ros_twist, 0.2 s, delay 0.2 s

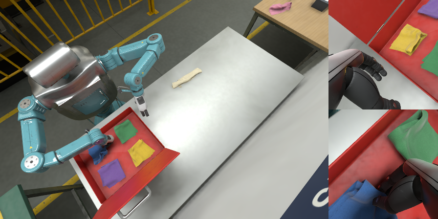R 419 -106 27, 2 -62 -79, -3 79 -62, 0, tips 16 37 124, 22 51 126, 4 51 124. L 432 221 178, -17 -1 -99, -97 20 16, 55, tips 15 -12 125, 21 -82 125, 4 -82 125. Base. Camera 824 124 1039, -32 21 -92, 63 77 -4

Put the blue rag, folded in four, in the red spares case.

right_twist: {linear: {x: 0.005, y: 0.002, z: -0.002}, angular: {x: 0.00, y: 0.00, z: 0.00}}
right_gripper: {position: 0.037}
right_thumb: {thumb_x: 0.004, thumb_y: -0.006, thumb_z: 0.001}
right_index: {index_x: -0.007, index_y: 0.012, index_z: 0.000}
right_middle: {middle_x: 0.000, middle_y: 0.037, middle_z: 0.006}
left_twist: {linear: {x: 0.000, y: 0.000, z: 0.000}, angular: {x: 0.00, y: 0.00, z: 0.00}}
left_gripper: {position: 0.056}
left_thumb: {thumb_x: 0.000, thumb_y: 0.000, thumb_z: 0.000}
left_index: {index_x: 0.000, index_y: 0.000, index_z: 0.000}
left_middle: {middle_x: 0.000, middle_y: 0.000, middle_z: 0.000}
cmd_vel: {linear: {x: 0.000, y: 0.000}, angular: {z: 0.00}}
